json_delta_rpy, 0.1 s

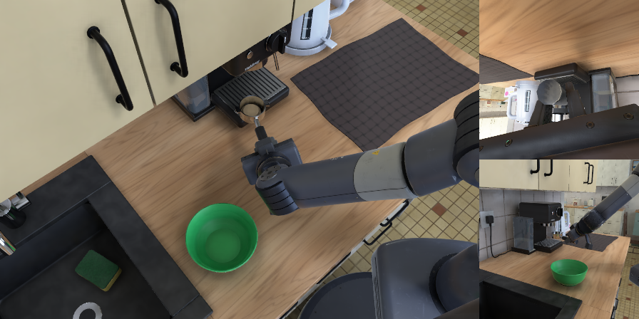R 319 435 114, 79 13 -60, -34 90 -25, 23. Camera -171 442 865, 51 6 -86, 8 -100 -2

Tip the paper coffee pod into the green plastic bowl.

{"arm": {"position": {"x": -13.1, "y": -4.0, "z": -0.1}, "rotation": {"roll": 0.0, "pitch": 0.1, "yaw": 4.1}, "grip": 0.00}}
